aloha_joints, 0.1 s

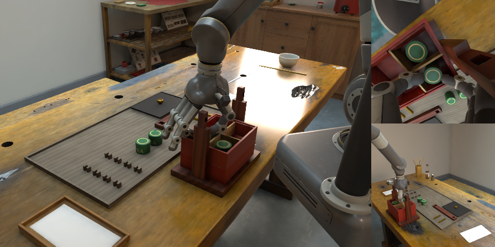R joints -5 14 40 131 -24 43 -50, 342 269 114, -1 3 -100, -6 100 3, 34, tips 0 -30 158, 30 95 177, 0 27 160, -30 97 176. Torso joints 672. Base. Camera -400 562 567, 84 -27 -47, -29 -96 4
[-0.087, 0.253, 0.706, 2.295, -0.420, 0.749, -0.866, 0.23, 0.000, -0.030, 0.158, 0.030, 0.095, 0.177, 0.000, 0.027, 0.160, -0.030, 0.097, 0.176, 0.672, 0.000, 0.000, 0.000]

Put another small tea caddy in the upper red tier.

[-0.088, 0.253, 0.705, 2.296, -0.421, 0.746, -0.864, 0.13, 0.000, -0.030, 0.158, 0.030, 0.095, 0.177, 0.000, 0.026, 0.160, -0.030, 0.097, 0.176, 0.672, 0.000, 0.000, 0.000]
